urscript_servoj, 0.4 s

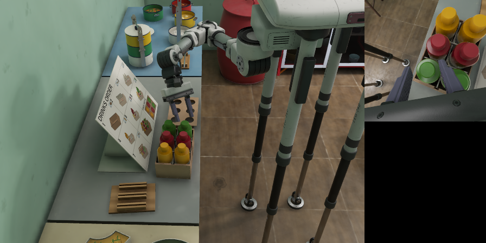R joints 74 82 -84 139 -65 76 -50, 508 88 164, -21 53 -82, 92 39 1, 47. Torso joints 634. Base. Camera 563 1164 1065, -3 -76 -65, -100 7 -3
servoj([1.2974, 1.4316, -1.4729, 2.4283, -1.1396, 1.3298, -0.8676])
rq_move(146)
set_torso([0.634])
set_base([0.000, 0.000, 0.0000])

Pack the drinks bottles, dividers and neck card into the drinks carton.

servoj([1.2871, 1.4599, -1.3923, 2.4180, -1.0648, 1.3568, -0.8498])
